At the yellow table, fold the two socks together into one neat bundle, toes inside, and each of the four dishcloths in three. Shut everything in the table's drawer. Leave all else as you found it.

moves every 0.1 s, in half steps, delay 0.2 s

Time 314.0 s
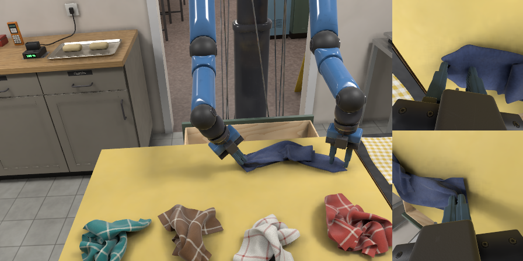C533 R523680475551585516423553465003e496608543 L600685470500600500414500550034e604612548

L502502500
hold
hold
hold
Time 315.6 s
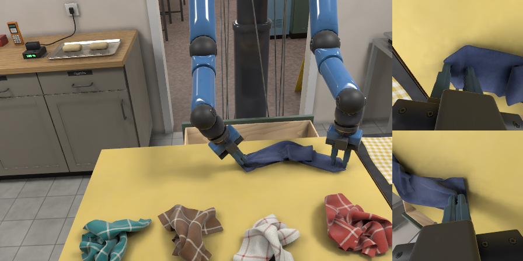C533 R523680475551585516423553465003e496608543 L600686470500600500414500551025e604612548

hold
hold
L500500500500500500496
hold
hold
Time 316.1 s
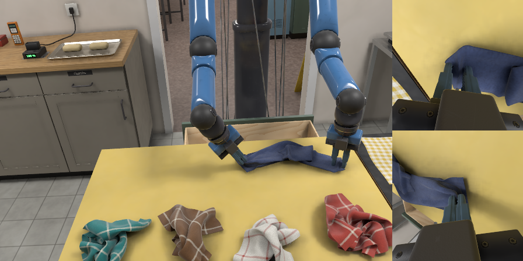C533 R523680475551585516423553465003e496608543 L600686470500600500414500551016e604612548

hold
L500500500500500500495
hold
hold
hold
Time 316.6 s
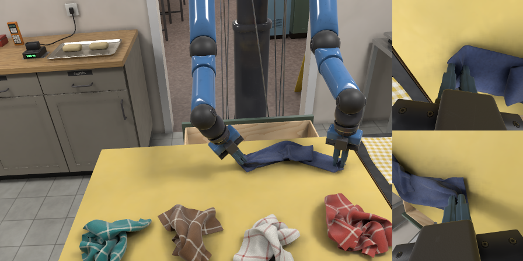C533 R523680475551585516423553465003e496608543 L600686470500600500414500551011e604612548

L500498500500500500497
hold
L500498500500500500497
L500494500
hold
